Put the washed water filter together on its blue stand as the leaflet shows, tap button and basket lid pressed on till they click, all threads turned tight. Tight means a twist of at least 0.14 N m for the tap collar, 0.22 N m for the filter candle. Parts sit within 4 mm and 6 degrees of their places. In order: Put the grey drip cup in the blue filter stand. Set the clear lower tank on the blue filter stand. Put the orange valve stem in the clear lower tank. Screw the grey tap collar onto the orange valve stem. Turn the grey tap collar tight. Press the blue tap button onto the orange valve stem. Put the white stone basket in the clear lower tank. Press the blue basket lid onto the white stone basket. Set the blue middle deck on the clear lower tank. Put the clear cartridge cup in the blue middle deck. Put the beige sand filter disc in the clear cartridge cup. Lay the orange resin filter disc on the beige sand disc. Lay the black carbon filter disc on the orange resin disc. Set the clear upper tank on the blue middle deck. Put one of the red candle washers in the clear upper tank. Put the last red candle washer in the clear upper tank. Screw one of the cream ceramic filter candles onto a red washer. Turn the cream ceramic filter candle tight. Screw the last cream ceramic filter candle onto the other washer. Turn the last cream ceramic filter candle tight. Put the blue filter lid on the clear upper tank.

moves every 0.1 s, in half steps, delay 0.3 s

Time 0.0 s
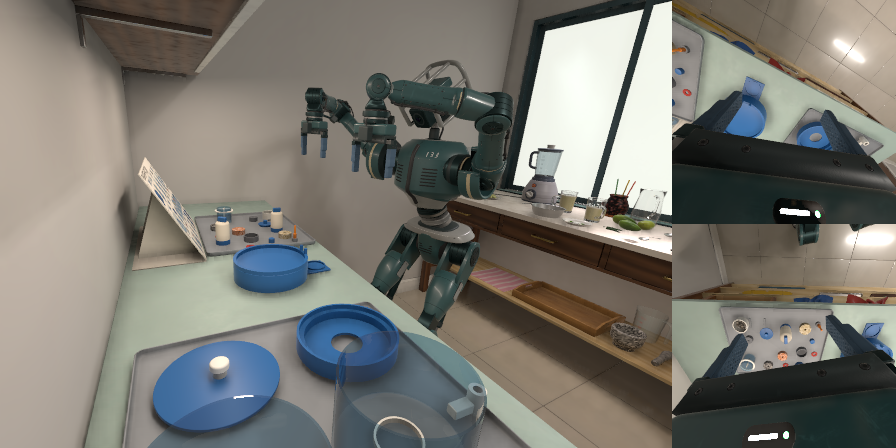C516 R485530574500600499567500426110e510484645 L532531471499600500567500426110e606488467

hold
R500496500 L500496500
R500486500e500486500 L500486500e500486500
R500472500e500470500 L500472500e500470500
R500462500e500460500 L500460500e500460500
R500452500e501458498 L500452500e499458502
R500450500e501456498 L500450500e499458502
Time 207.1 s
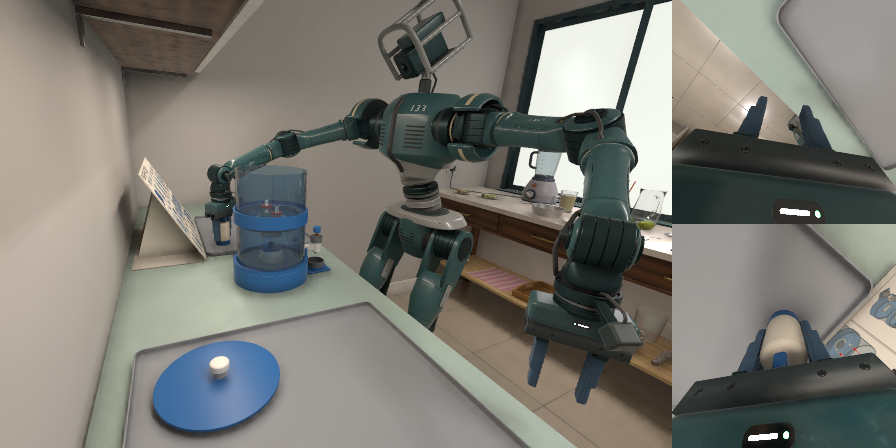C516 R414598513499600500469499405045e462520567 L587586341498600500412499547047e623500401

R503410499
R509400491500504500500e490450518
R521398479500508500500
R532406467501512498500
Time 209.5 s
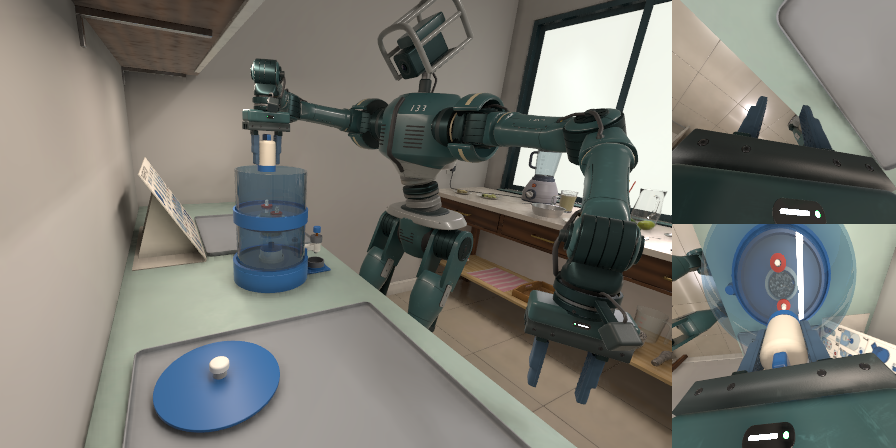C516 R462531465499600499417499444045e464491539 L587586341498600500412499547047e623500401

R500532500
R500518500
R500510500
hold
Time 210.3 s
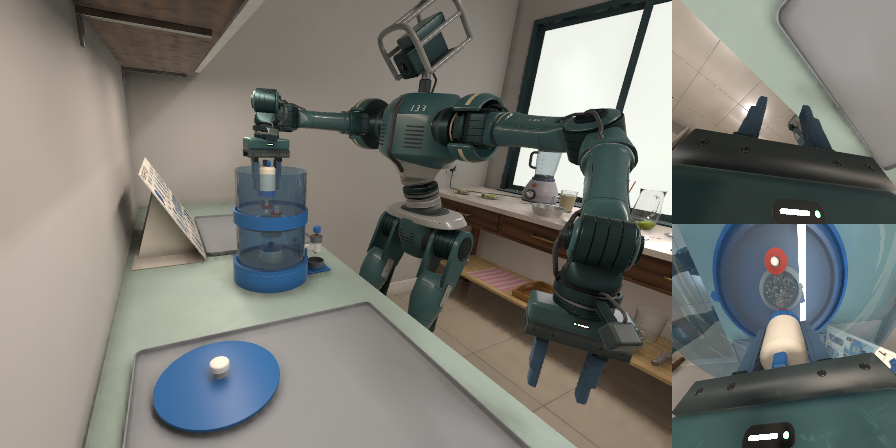C516 R462544465499600499417499444045e463497540 L587586341498600500412499547047e623500401

hold
hold
R500502500
R501506498
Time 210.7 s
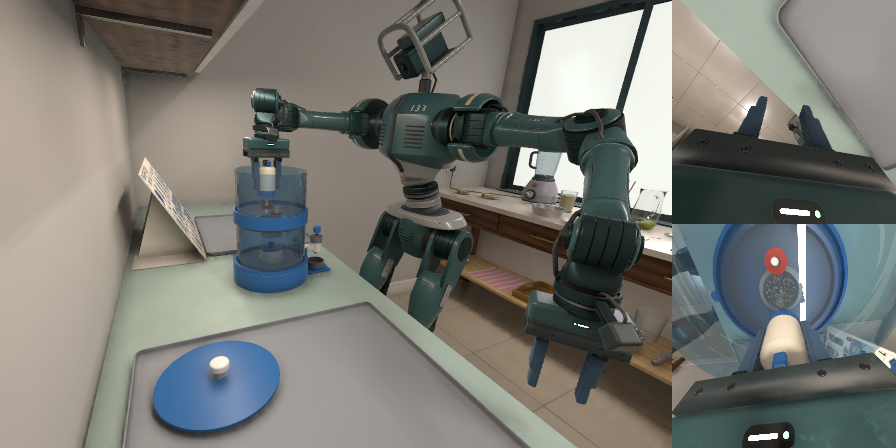C516 R462544465499600499417499444045e463497540 L587586341498600500412499547047e623500401

R501508498
R502510501
R502510501
R500510500
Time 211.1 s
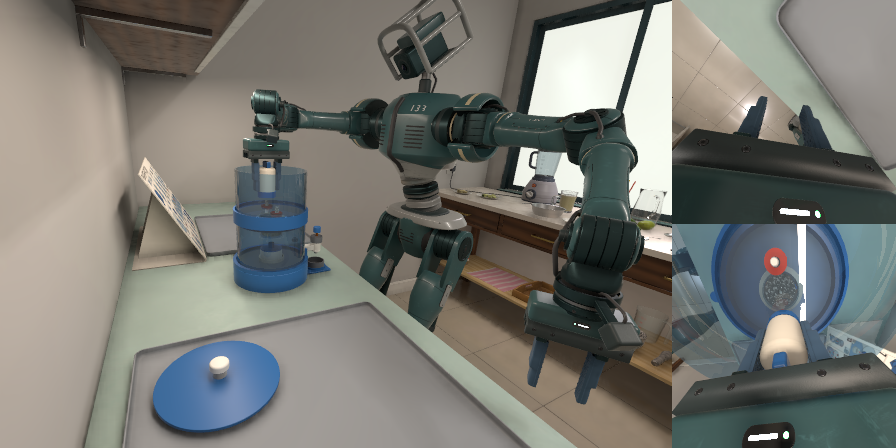C516 R462545465500600499417499444045e463498540 L587586341498600500412499547047e623500401

R500510500
R500510500
R500510500
R500510500
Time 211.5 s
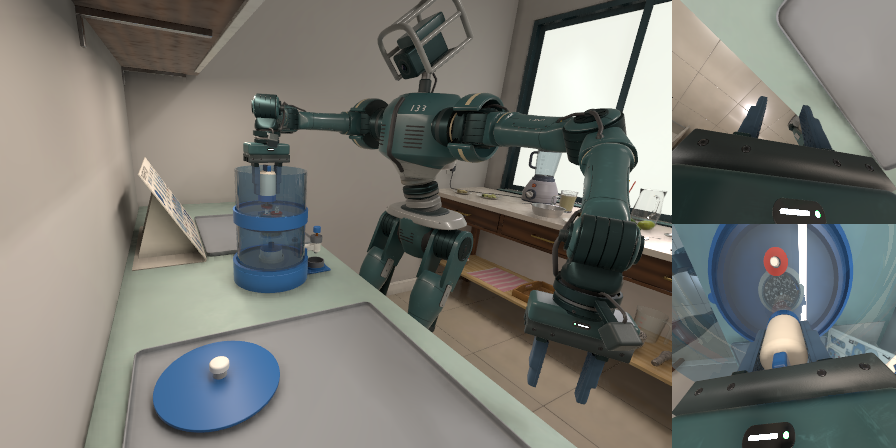C516 R462547465500600499417499444045e463498540 L587586341498600500412499547047e623500401

R500508500
R500498500
hold
hold
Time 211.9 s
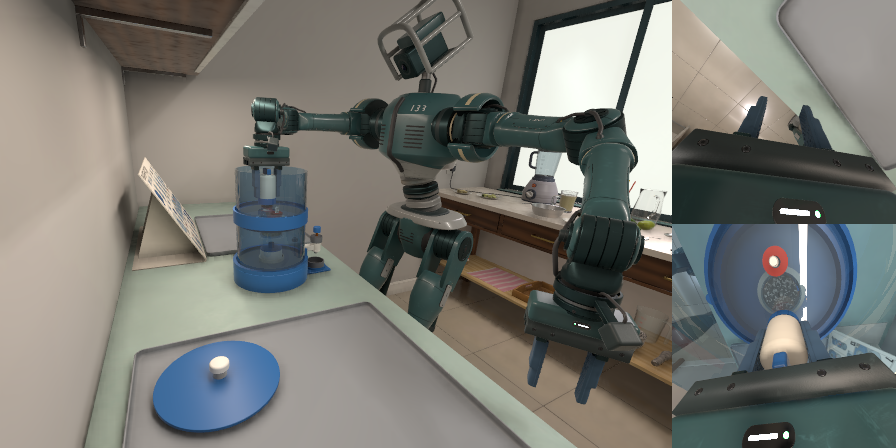C516 R462549465500600499417500444045e463500540 L587586341498600500412499547047e623500401

hold
hold
hold
R500502500
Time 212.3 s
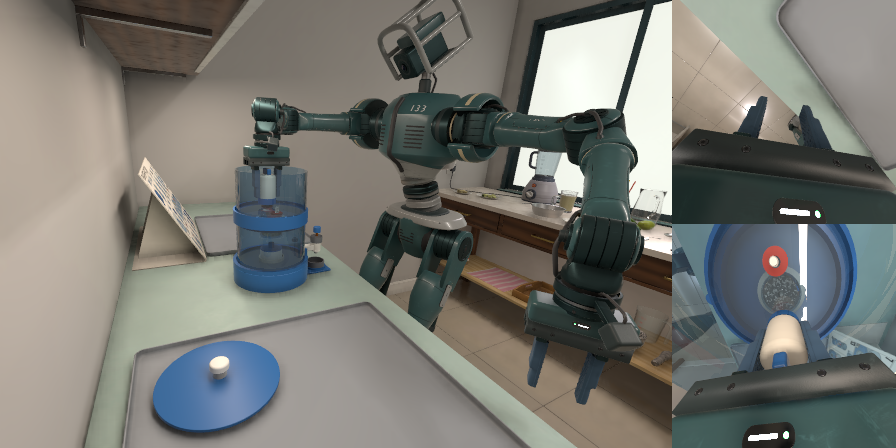C516 R462549465500600500417500444045e463499540 L587586341499600500412499547047e623500401

R500504500502506501500
R500506500502542501500
R500506500500580500500
R500506500502596501500
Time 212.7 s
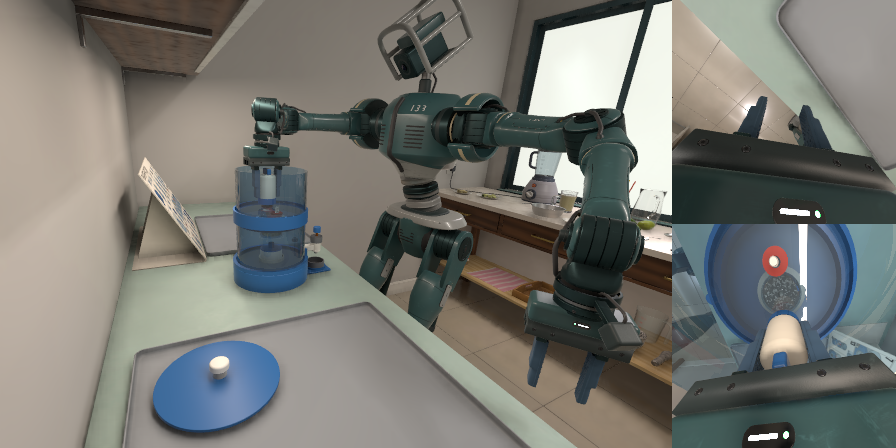C516 R462549465500600500416500445045e463499540 L587586341498600500412499547047e623500401

R500506500502600501500
R500506500502600501500
R500506500502600501500
R500506500502602501500
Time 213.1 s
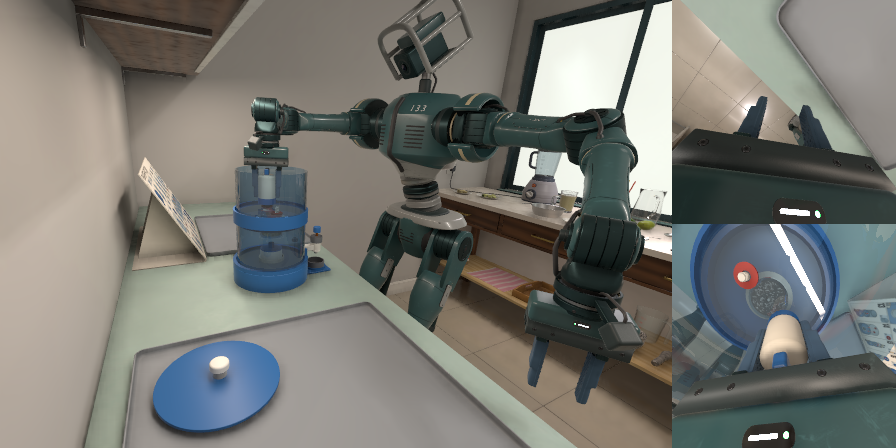C516 R462549465500600500400500500045e463500540 L587586341498600500412499547047e623500401

R500506500502602501500
R500506500502600501500
R500506500502600501500
R500506500502602501500
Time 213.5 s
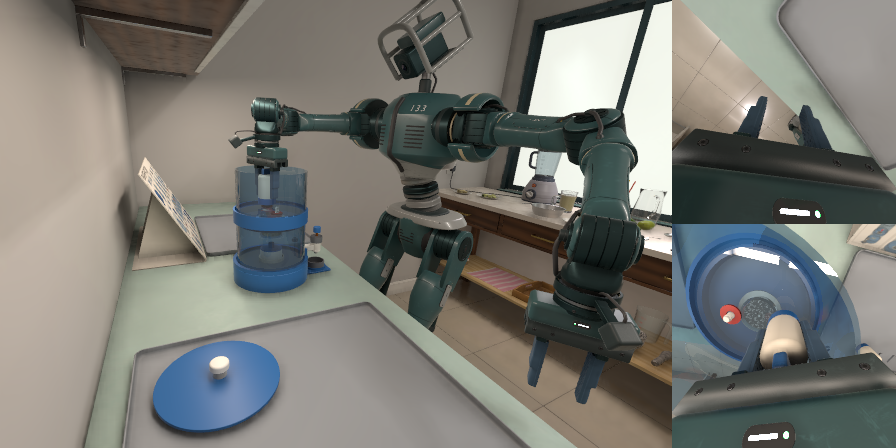C516 R462549465500600499435501576045e463501540 L587586341498600500412499547047e623500401

R500506500502602501500
R500506500502600501500
R500506500502600501500
R500504500502600501500
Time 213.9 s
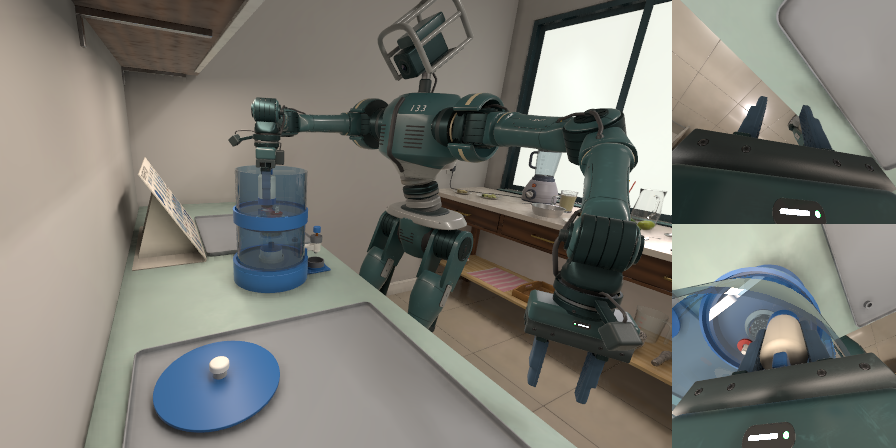C516 R462549465500600499496501600045e463501540 L587586341498600500412499547047e623500401

R500502500502600501500
R500500500502600501500
R500500500502594501500
R500500500502558501500
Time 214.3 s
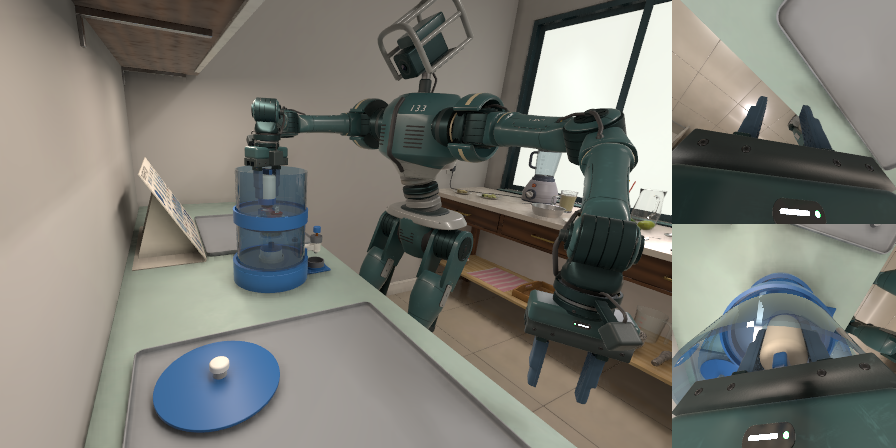C516 R462549465500600499566501575045e463502540 L587586341498600500412499547047e623500401

hold
hold
hold
R500500500503500499510
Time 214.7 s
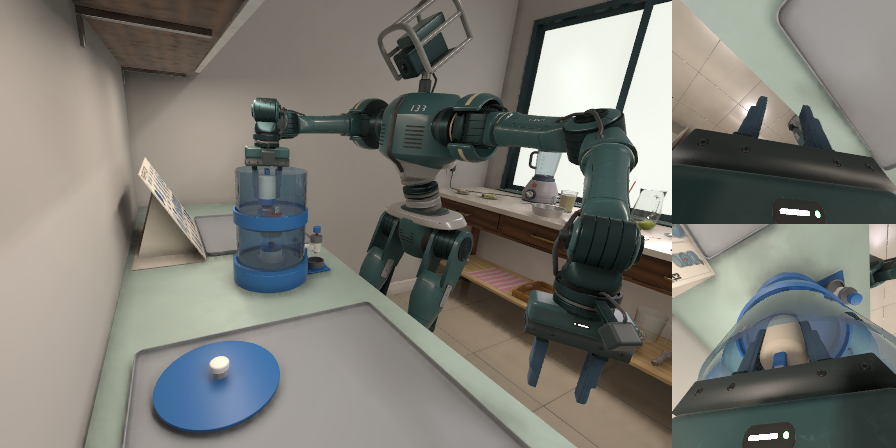C516 R462549465500600499596500529045e463503540 L587586341498600500412499547047e623500401

R500500500503500499507
hold
R500500500
R500488500500492500500
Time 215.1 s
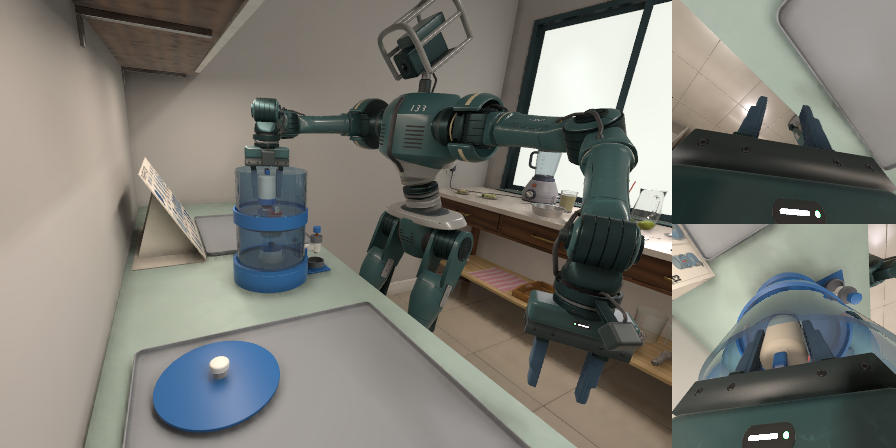C516 R462549465500600500596500529052e464503540 L587586341498600500412499547047e623500401

R500468500500476500500
R500454500500464500500
R500452500500462500500
R500452500500462500500
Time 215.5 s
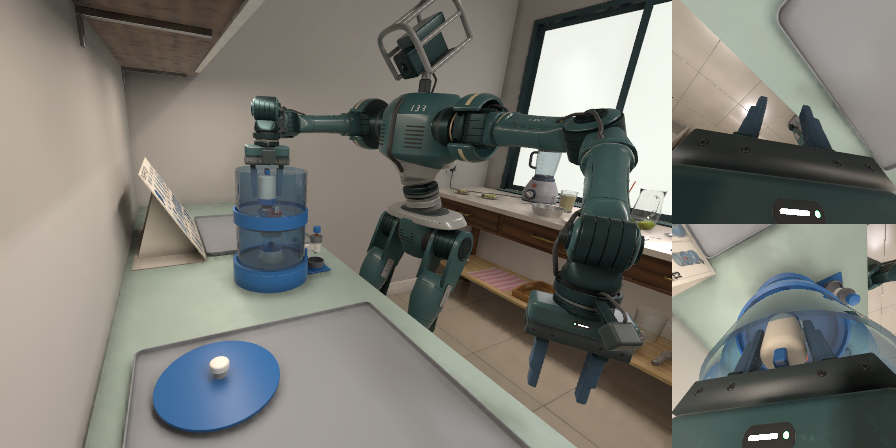C516 R462546465500600500593500537052e464501539 L587586341498600500412499547047e623500401

R500452500500462500500
R500464500500448500500
R500484500500424500500
R500496500500406500500
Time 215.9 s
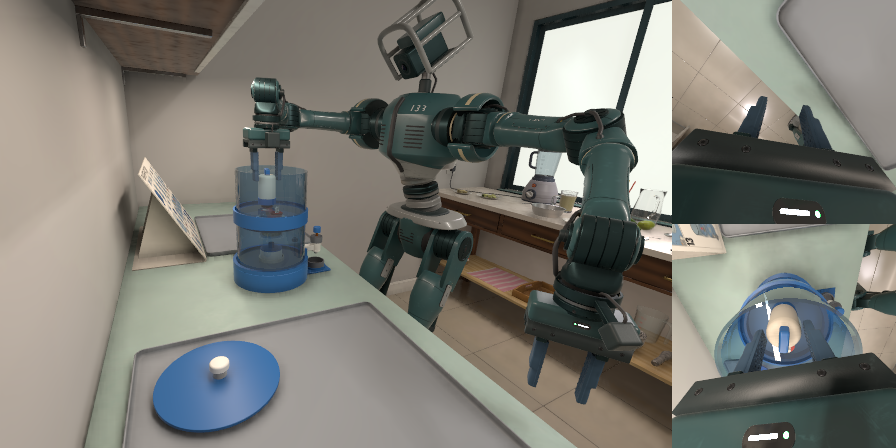C516 R462537465500600500580500560052e464497539 L587586341499600500412499547047e623500401

R500500500501400498500
R500502500501400498500
R500502500500400500500
R500500500500398500500
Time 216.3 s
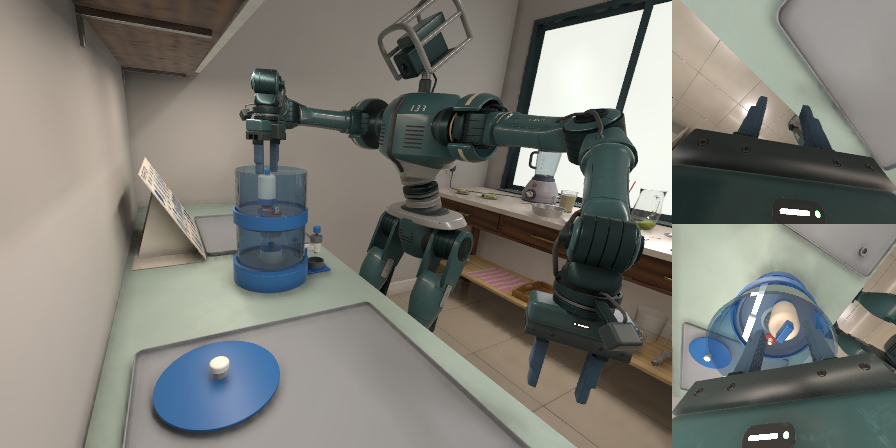C516 R462533465500600500531500595052e464494538 L587586341499600500412499547047e623500401

R500500500500400500500
R500500500500400500500
R500500500500400500500
R500500500499398497500
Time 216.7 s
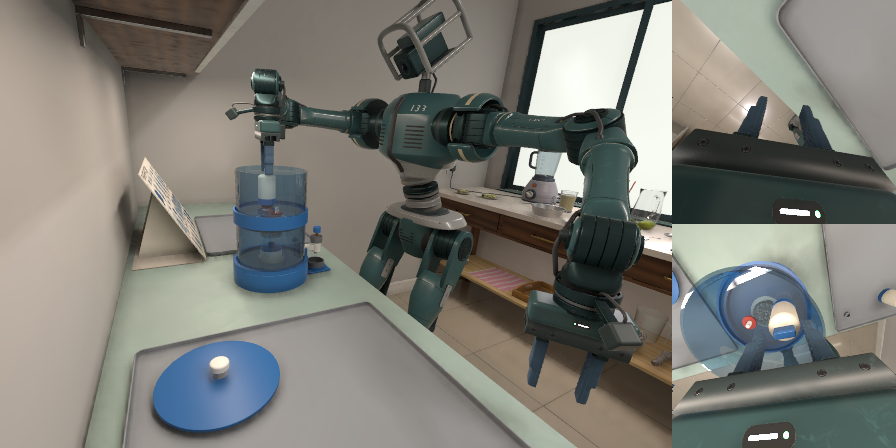C516 R462533465500600500456500590052e464494538 L587586341498600500412499547047e623500401

R500500500499400497500
R498500499500400500500
R500500500500398500500
R500500500500400500500
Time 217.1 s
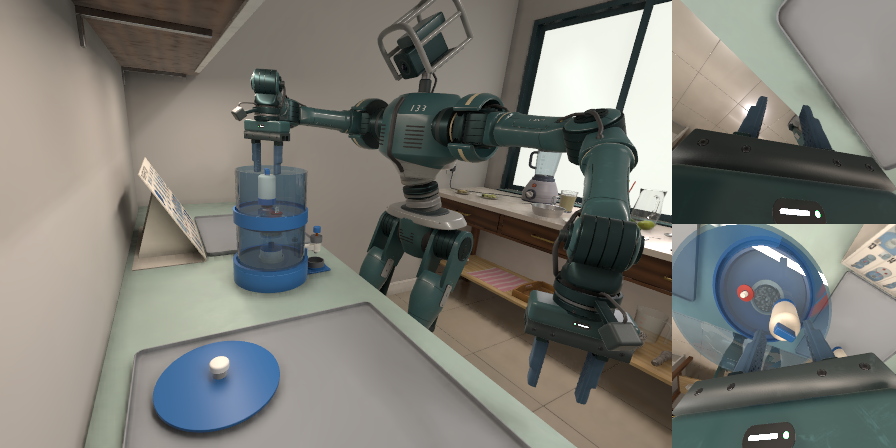C516 R462533465500600500406500533052e464494538 L587586341498600500412499547047e623500401

R500500500500400500500
R500500500501400498500
R500500500501400498500
R500500500500400500500
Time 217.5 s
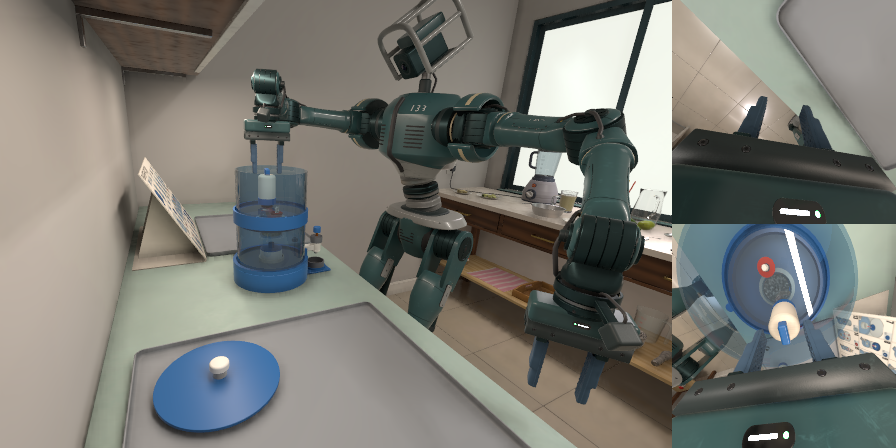C516 R462533465499600500414499449052e464493538 L587586341498600500412499547047e623500401

R500500500498400499500
R500500500501398498500
R500500500501398498500
R500500500500422500500
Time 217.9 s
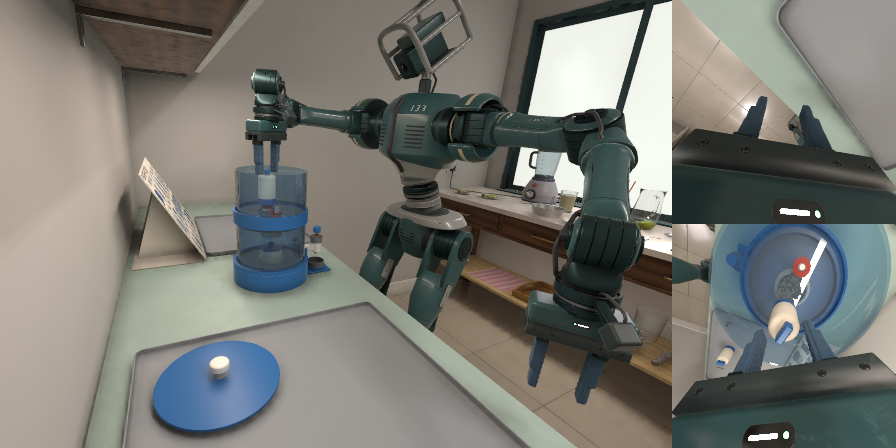C516 R462533465500600500474500404052e464493538 L587586341498600500412499547047e623500401

R500500500500464500500
hold
hold
R500500500500500500460
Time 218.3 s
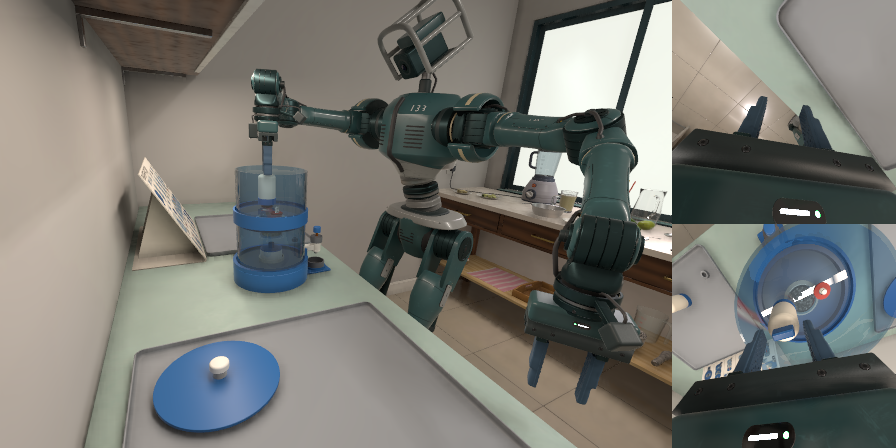C516 R462533465500600500528500404052e464493538 L587586341498600500412499547047e623500401

R500500500500500500460
R500500500500500500460
R500500500500500500462
hold
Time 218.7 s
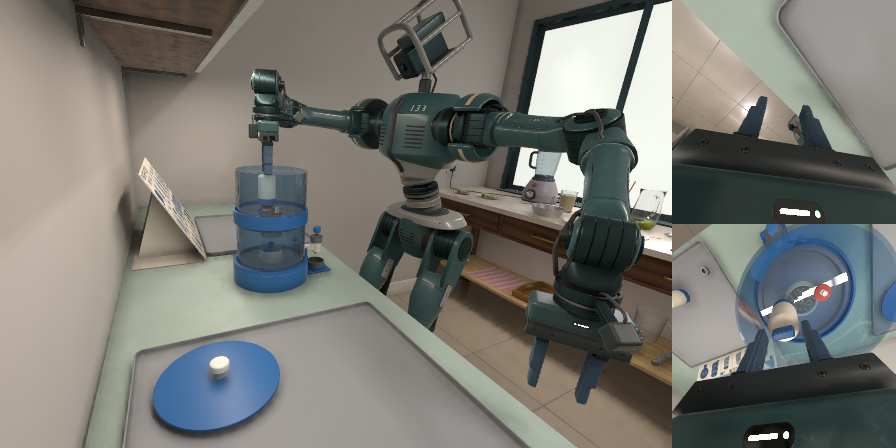C516 R462533465500600500528500404043e464493538 L587586341498600500412499547047e623500401

hold
hold
hold
R500502500500544500500
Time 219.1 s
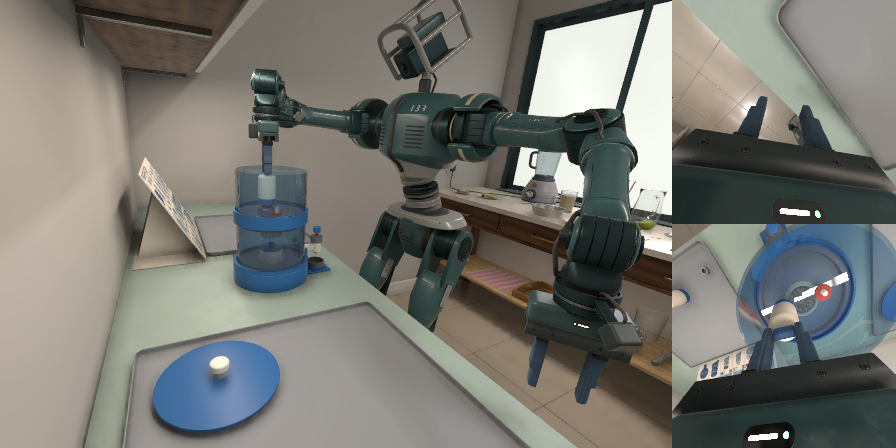C516 R462533465500600500528500404030e464493538 L587586341498600500412499547047e623500401

R500502500500588500500
R500504500499602502500
R500506500499602502500
R500506500500602500500
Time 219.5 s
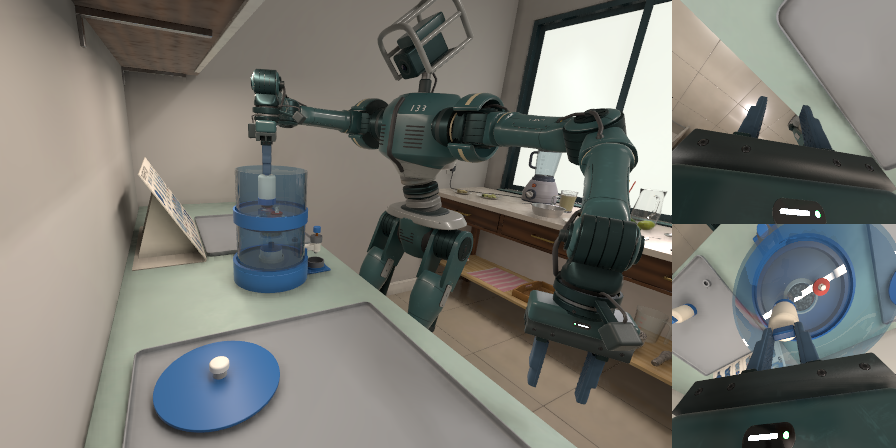C516 R462533465500600500505500400030e464493538 L587586341498600500412499547047e623500401

R500506500500602500500
R500506500499602502500
R500506500501602503500
R500506500502602501500
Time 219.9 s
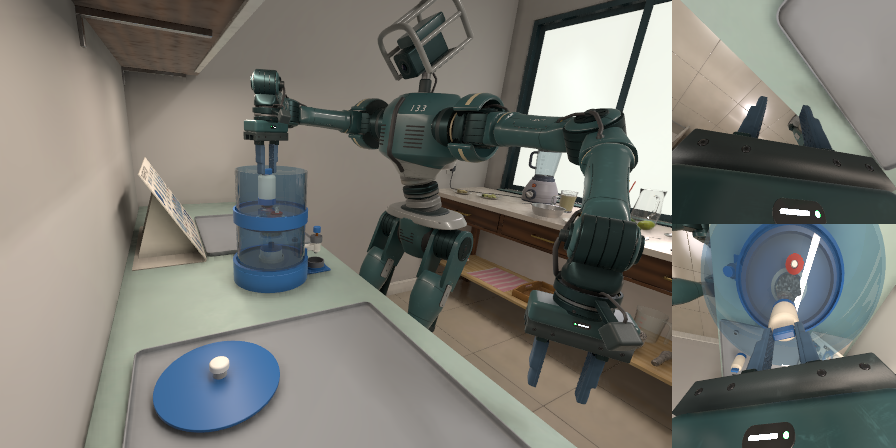C516 R462533465500600500426500432030e464493538 L587586341498600500412499547047e623500401

R500506500502602501500
R500506500501602503500
R500506500501602503500
R500506500502602501500
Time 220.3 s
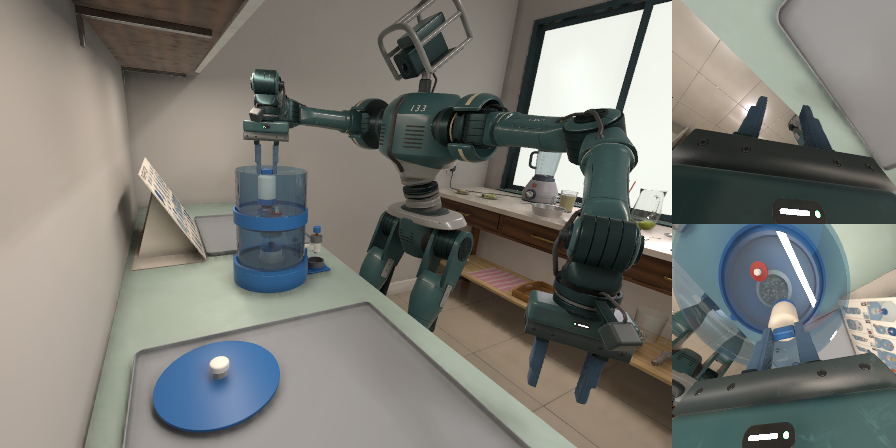C516 R462533465500600500400500494030e464494538 L587586341498600500412499547047e623500401

R500506500502602501500
R500506500502602501500
R500506500502602501500
R500506500502602501500
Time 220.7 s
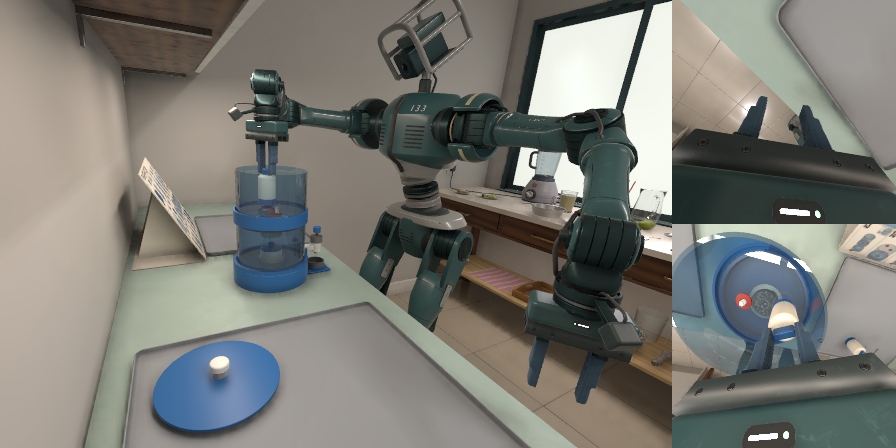C516 R462533465500600500432500573030e464494538 L587586341498600500412499547047e623500401

R500506500502602501500
R500506500502602501500
R500506500502602501500
R500504500502602501500
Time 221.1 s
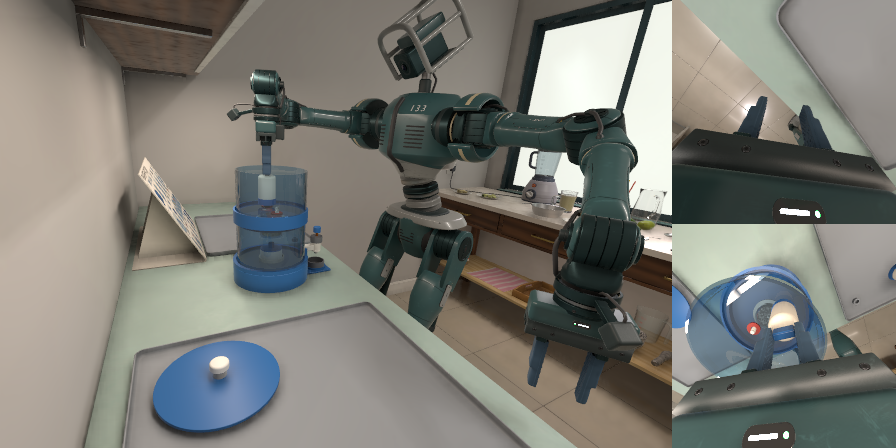C516 R462533465500600499504501600030e464494538 L587586341498600500412499547047e623500401

R500502500502602501500
R500502500502602501500
R500500500502594501500
R500500500502558501500
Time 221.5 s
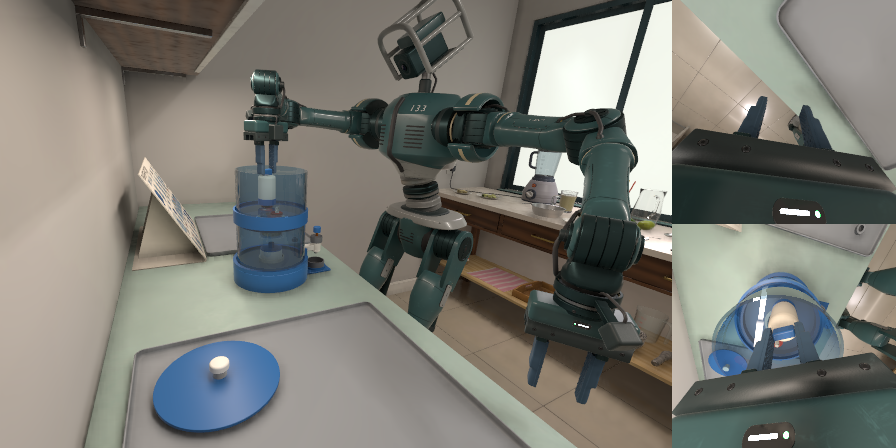C516 R462534465500600499566500575030e464494538 L587586341498600500412499547047e623500401

hold
R500500500500504500500
hold
hold
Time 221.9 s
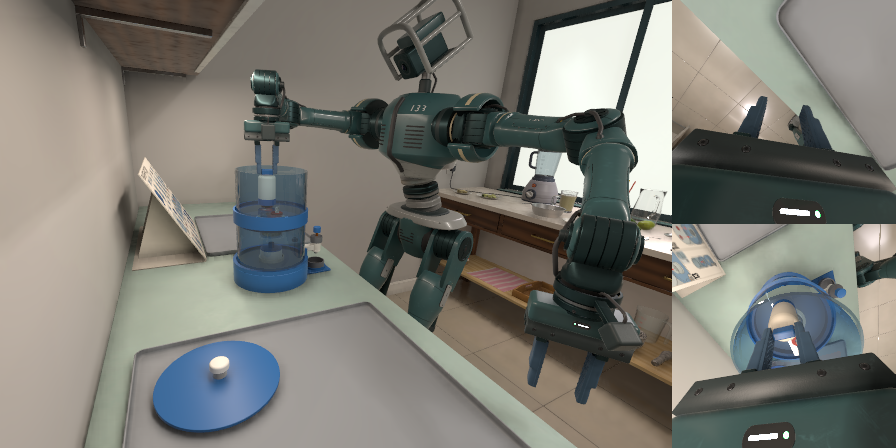C516 R462534465500600500596500529030e464494538 L587586341498600500412499547047e623500401

R500500500500486500514
R500500500500470500500
R500500500500438500500
R500500500500406500500
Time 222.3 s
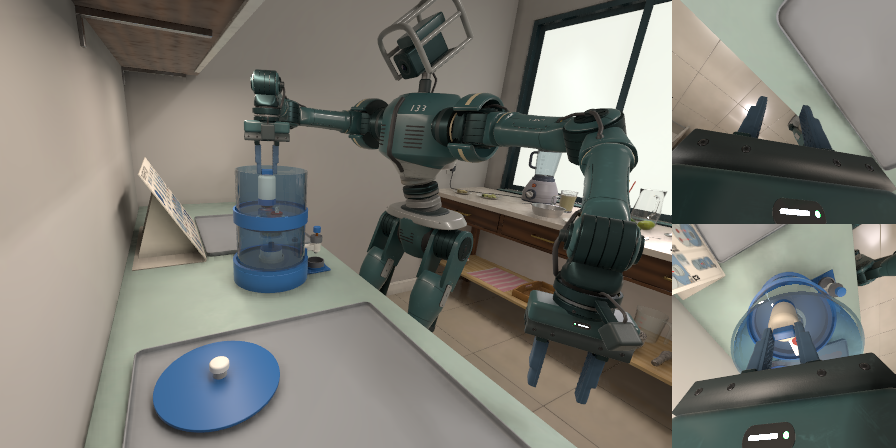C516 R462534465500600500595500532030e464494538 L587586341498600500412499547047e623500401

R500500500500394500500
R500500500500392500500
R500500500501390498500
R500500500501390498500
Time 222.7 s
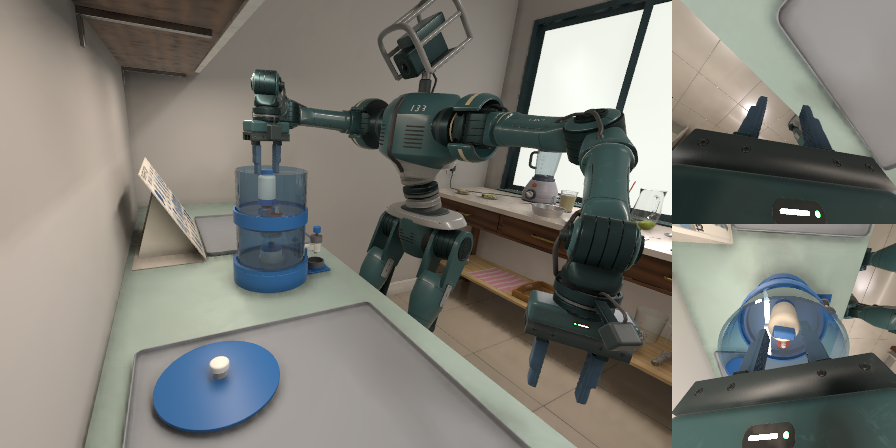C516 R462534465500600500566500575044e464494538 L587586341498600500412499547047e623500401

R498500499500390500500
R498500499500392500500
R500500500500392500500
R500500500499392497500
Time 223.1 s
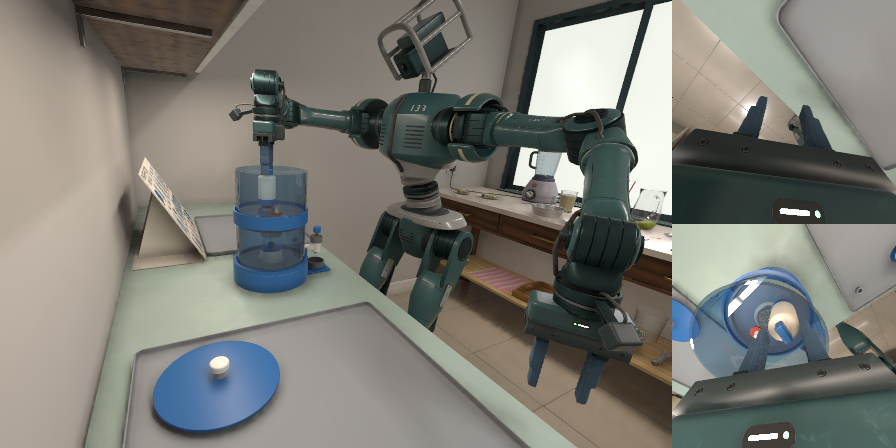C516 R462534465500600500488500599044e464494538 L587586341498600500412499547047e623500401

R500500500499392497500
R500500500500392500500
R500500500500390500500
R500500500500390500500
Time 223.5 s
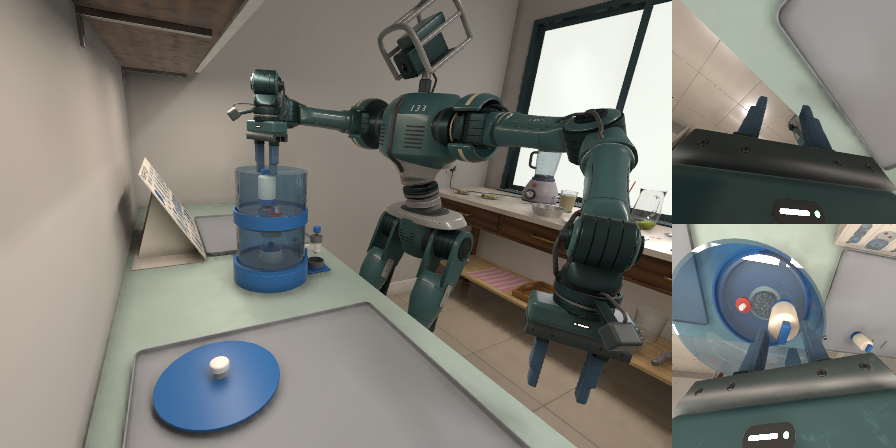C516 R462533465500600500418500558044e464494538 L587586341498600500412499547047e623500401

R500500500500392500500
R498498499501392498500
R498498499501392498500
R500500500499392497500
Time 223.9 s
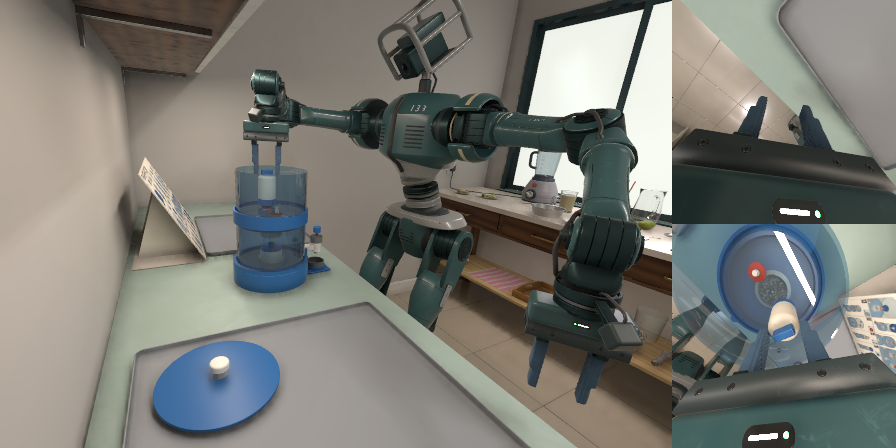C516 R462534465499600500405499468044e464493538 L587586341498600500412499547047e623500401

R500500500499392497500
R500500500500392500500
R500500500500392500500
R500500500500398500500
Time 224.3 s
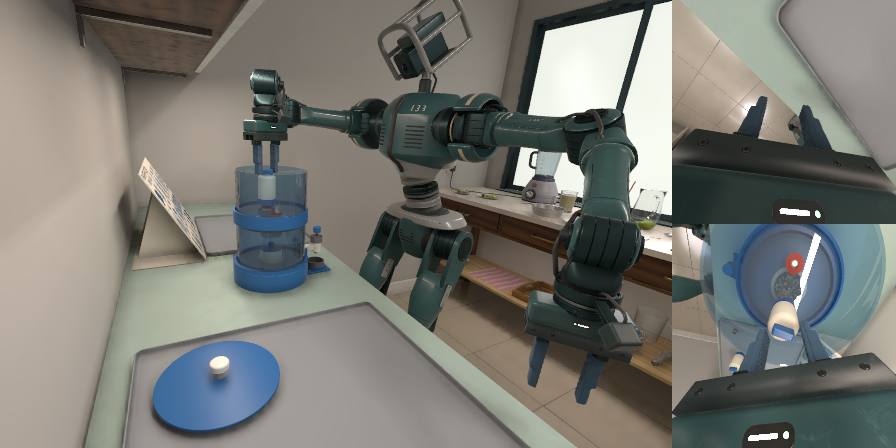C516 R462533465500600500451500413044e464493538 L587586341498600500412499547047e623500401

R500500500500436500500
hold
hold
R500500500500500500460
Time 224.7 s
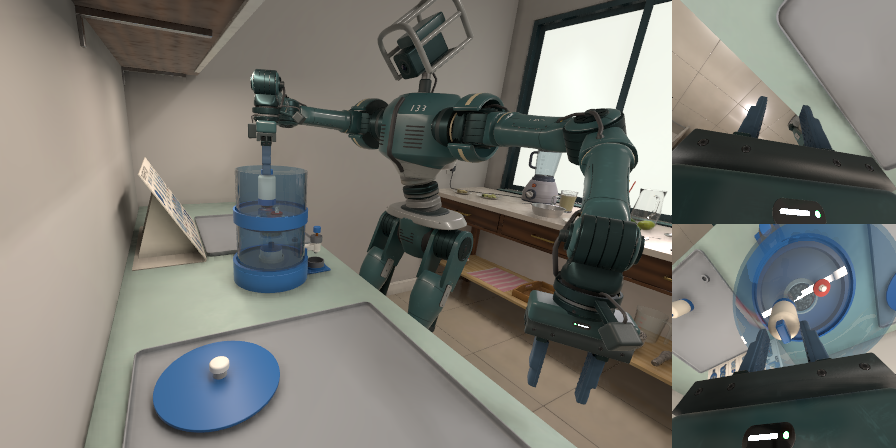C516 R462533465499600500525500403044e464493538 L587586341498600500412499547047e623500401

R500500500500500500460
R500500500500500500460
R500500500500500500467
hold
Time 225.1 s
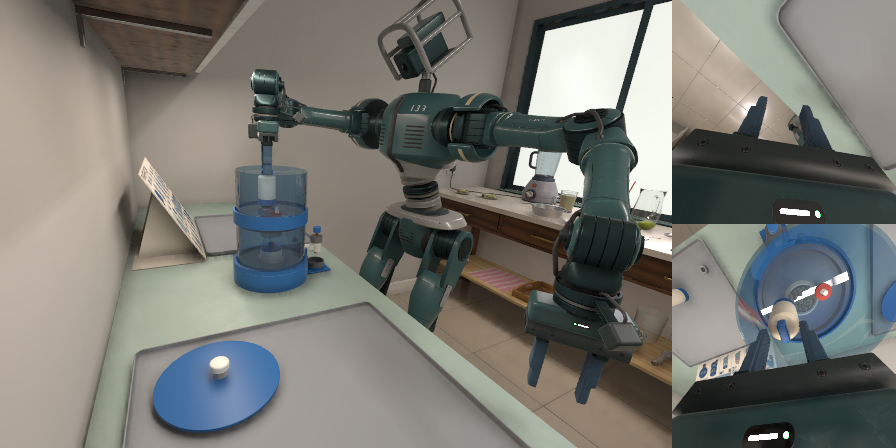C516 R462533465499600500529500404038e464493538 L587586341498600500412499547047e623500401

hold
hold
hold
R500500500500508500500
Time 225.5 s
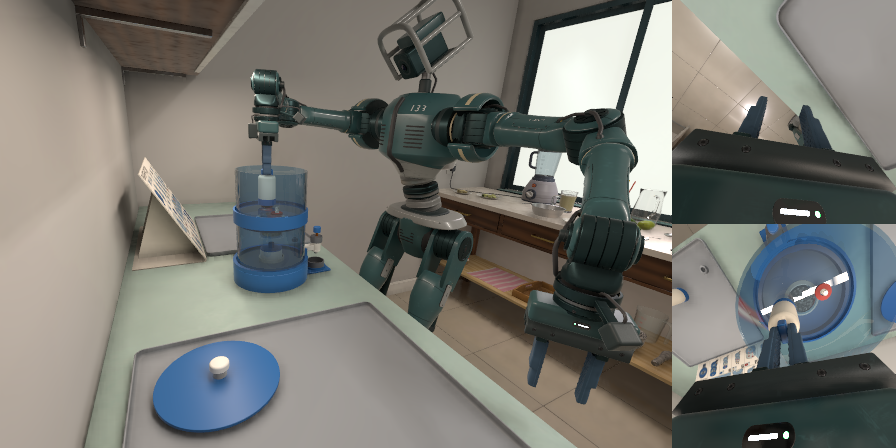C516 R462533465499600500529500404012e464493538 L587586341498600500412499547047e623500401

R500502500500548500500
R500504500500588500500
R500506500500606500500
R500508500500608500500
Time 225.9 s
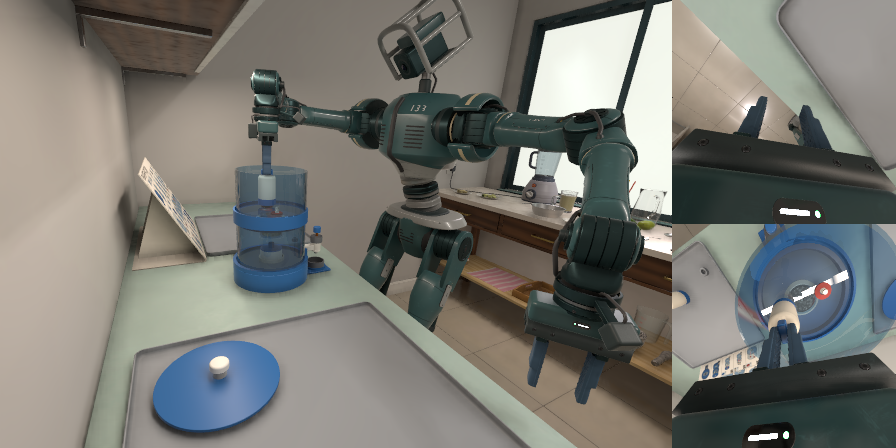C516 R462533465500600500514500401012e464493538 L587586341498600500412499547047e623500401

R501508498500608500500
R499508497500610500500
R499508497499608502500
R499508497501608503500
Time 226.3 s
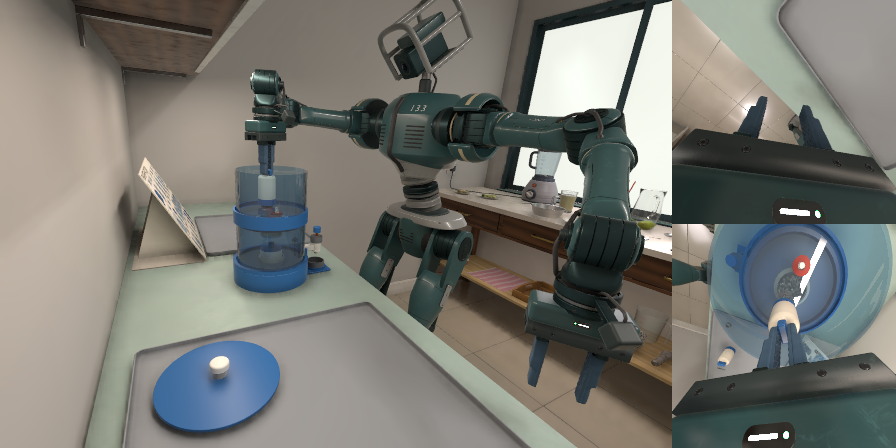C516 R462533465500600500445500416012e464493538 L587586341498600500412499547047e623500401

R498508499502610501500
R498508499500610500500
R498508499502608501500
R498508499502610501500
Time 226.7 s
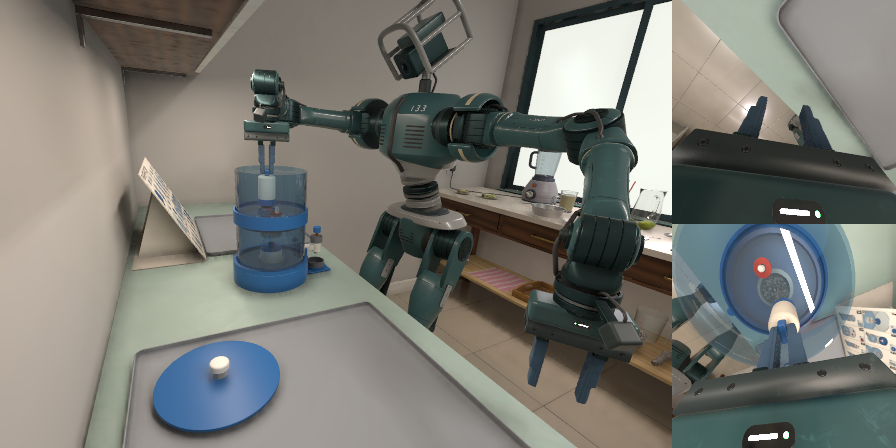C516 R462533465500600500400500495012e464493538 L588586342498600500412499547047e623500401

R498508499501610503500
R498508499501608503500
R498508499502608501500
R497508501500610500500
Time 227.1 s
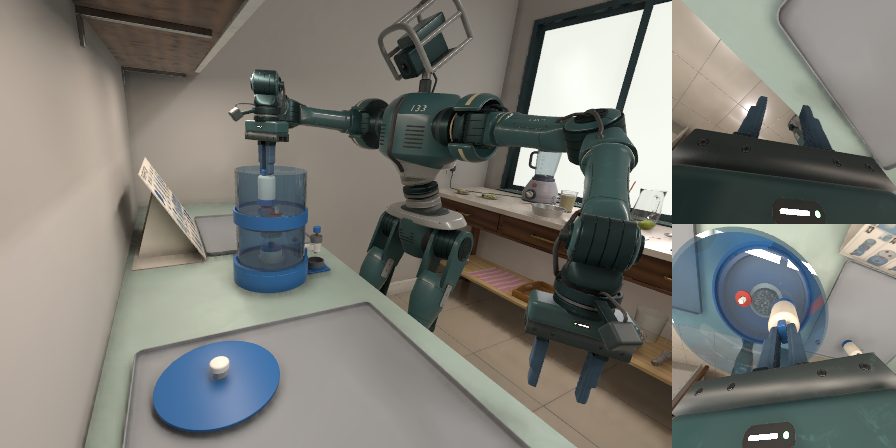C516 R462534465500600500423500563012e464494538 L588586342498600500412499547047e623500401

R497508501501610503500
R497506501501610503500
R497506501502610501500
R497504501502610501500
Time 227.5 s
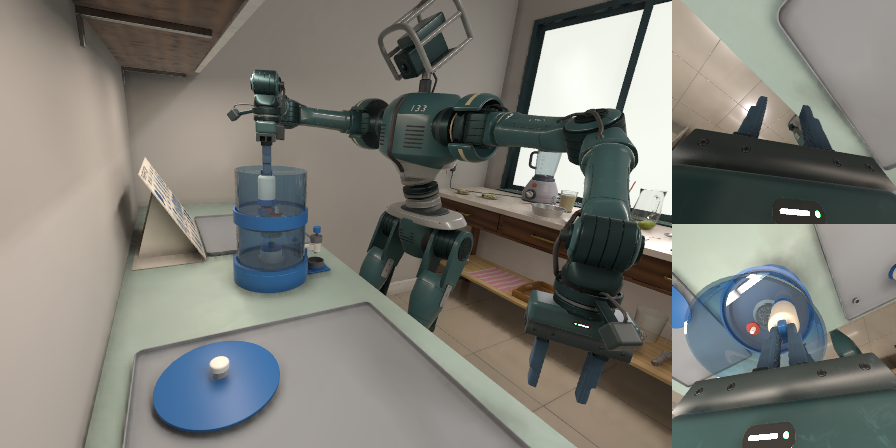C516 R462534464500600500505500600012e464494538 L588586341498600500412499547047e623500401

R497502501502608501500
R496500503502600501500
R499500502502562501500
R499500502502522501500
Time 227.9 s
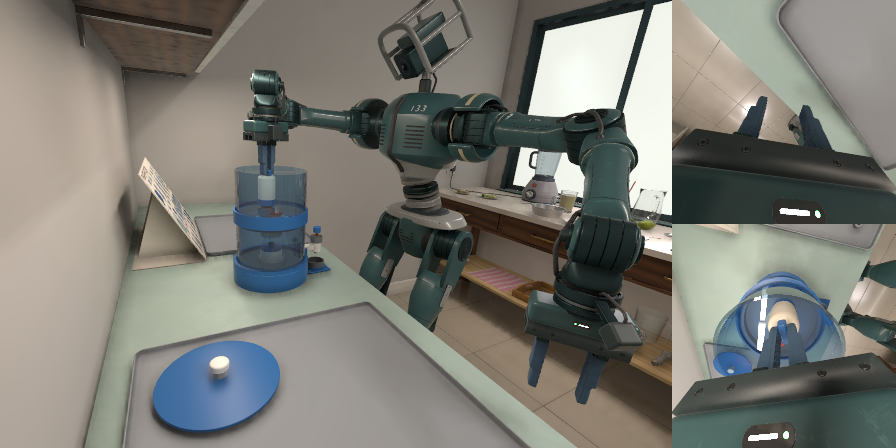C516 R462534464500600499571500571012e464494538 L587586341498600500412499547047e623500401

hold
hold
R500500500502488501532
R500500500502470501500
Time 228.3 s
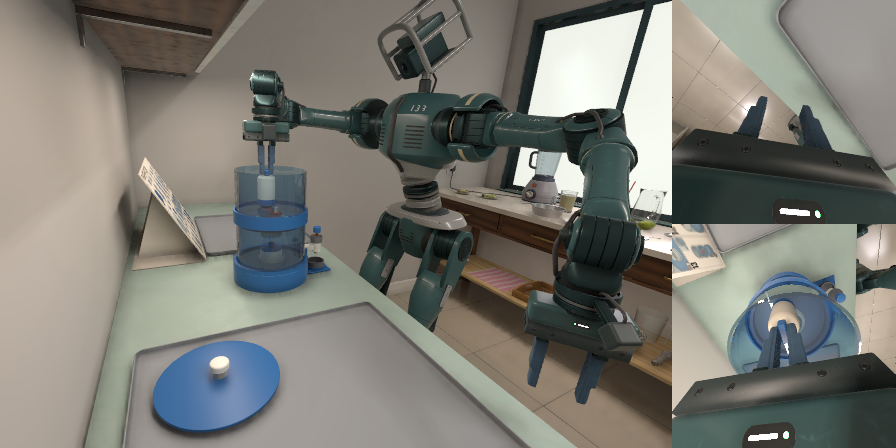C516 R462534464500600499592500539012e464494538 L587586341498600500412499547047e623500401

R500500500502436501500
R502500501500406500500
R502500501500394500500
R500500500501392498500
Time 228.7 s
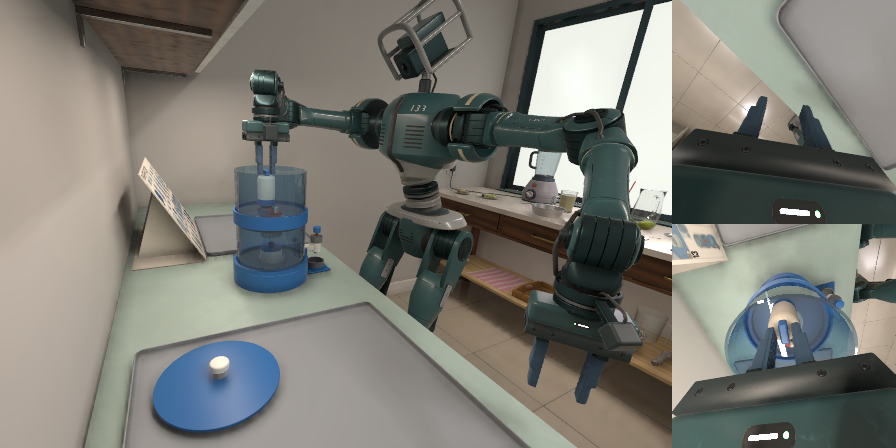C516 R462534464500600500584500554027e464494538 L587586341498600500412499547047e623500401

R500500500501390498500
R500500500500390500500
R500500500500392500500
R500500500500392500500
